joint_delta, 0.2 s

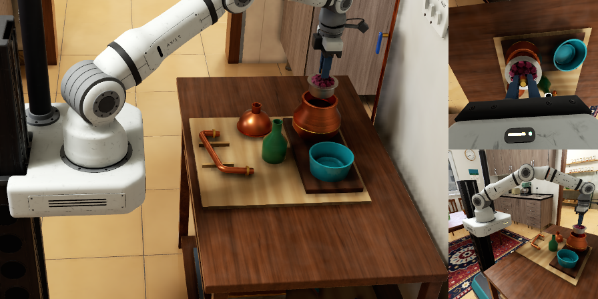R joints -30 60 52 0 68 29, 687 359 244, -1 0 -100, 0 -100 0, 16. Torso joints 595. Base. Camera 131 -1398 1263, 13 80 -58, 99 -12 6

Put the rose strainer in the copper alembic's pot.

R501515510500475499484 B500500500
